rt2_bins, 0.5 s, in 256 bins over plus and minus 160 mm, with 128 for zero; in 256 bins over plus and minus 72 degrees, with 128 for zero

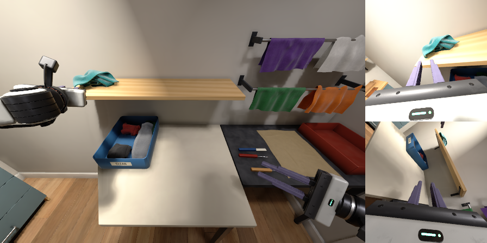R 388 -283 183, 67 72 -18, 50 -25 83, 29. L 587 418 391, 85 48 -23, 41 -87 -29, 28. Base. Head 0 38. Camera 157 0 576, 79 0 -61, 0 -100 0

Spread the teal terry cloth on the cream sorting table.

0 128 128 128 128 128 128 197 132 130 128 152 143 120 199 128 128 128 128 128
